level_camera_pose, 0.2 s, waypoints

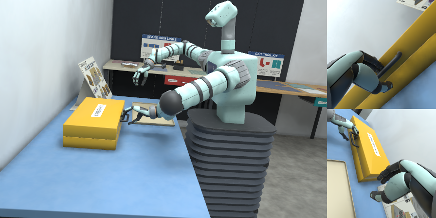R -103 307 1533, -11 99 -10, -71 -15 -69, 28, tips 12 19 104, 18 60 105, 4 60 105. L -129 427 1232, -66 75 -3, 75 66 4, 26, tips 13 -20 104, 18 -58 105, 3 -60 105. Base. Camera 488, 3 28 96, 99 -11 0
R474577633489599490429485431028t500500500i500500500m500500500 L468607558434575497575566504026t500500500i500500500m500500500 B500500500

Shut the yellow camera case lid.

R474577633489599490430485430029 L471603558434575497575566504027t499500500m501500500
